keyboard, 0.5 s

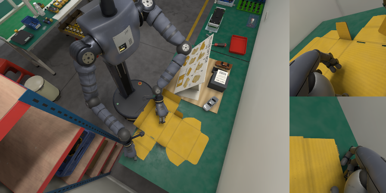R -135 1011 51, -3 99 14, 23 14 -96, 31, tips 16 16 107, 15 81 108, 7 44 75, -10 40 66, -22 39 59. L 44 991 267, -9 97 -25, -39 19 90, 54, tips 14 -12 124, 24 -81 125, 6 -81 125, -10 -40 66, -21 -39 59. Base. Camera 1815, -5 91 41, 100 6 0

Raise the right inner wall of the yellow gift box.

R> d7 r32 w9 i1 x3 index 1 -3 0 L> z2
